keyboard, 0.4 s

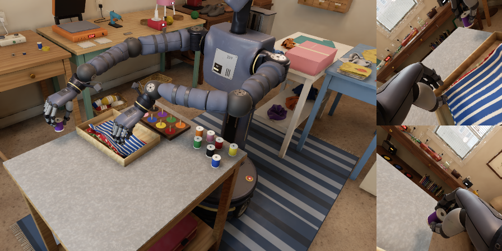R -454 634 836, -20 94 -27, -55 -34 -76, 28, tips 16 24 125, 21 66 125, 4 67 126, -12 60 122, -28 63 109. L -204 663 801, -12 99 -9, 77 14 62, 23, tips 15 -28 124, 21 -66 125, 4 -66 125, -13 -66 121, -27 -68 109. Base. Camera 1525, 4 59 81, 100 -7 0

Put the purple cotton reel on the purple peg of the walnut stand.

R> d33 r12 w30 q2 x15 thumb 0 2 0
